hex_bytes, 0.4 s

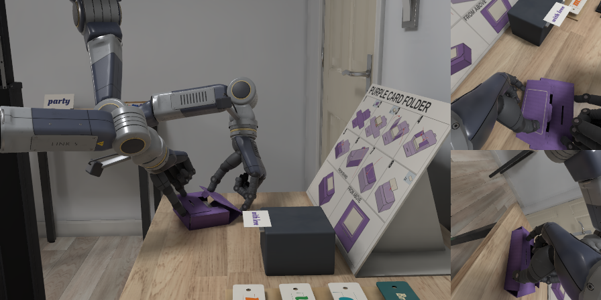R -99 321 943, 43 89 13, -4 -13 99, 49, tips 15 3 124, 15 90 125, 7 44 74, -10 40 66, -21 38 59. L -2 327 968, -55 83 -10, -72 -42 55, 49, tips 15 -3 124, 15 -90 125, 6 -44 74, -10 -40 66, -21 -39 60. Base. Camera 363, 0 22 98, 100 2 0

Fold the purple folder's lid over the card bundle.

8008008008008008007E380080080080080080080080080080080080080080080088185A81C89580982D7BF800800800800800800800800800800800800800800800800800800
